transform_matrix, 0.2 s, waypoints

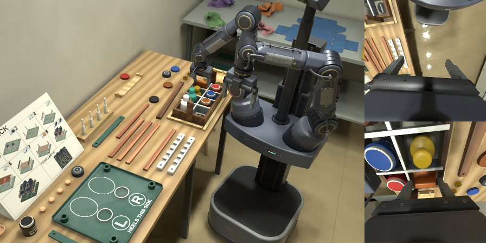R 26 -447 74, -31 -7 -95, 21 -98 0, 66. L 370 -72 321, 0 0 -100, 0 100 0, 110. Base. Camera 1496 424 1175, -65 -43 -63, -59 81 5
right matrix: 0.928 0.211 -0.306 0.026 0.200 -0.977 -0.066 -0.447 -0.313 0.000 -0.950 0.074; gripper: 0.066
left matrix: -1.000 0.000 -0.002 0.370 0.000 1.000 0.002 -0.072 0.002 0.002 -1.000 0.321; gripper: 0.110
base: 0.000 0.000 0.000

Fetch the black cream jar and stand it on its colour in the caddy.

right matrix: 0.928 0.211 -0.306 0.029 0.200 -0.978 -0.067 -0.449 -0.313 0.000 -0.950 0.093
left matrix: -1.000 0.000 -0.001 0.370 0.000 1.000 0.001 -0.073 0.001 0.001 -1.000 0.321
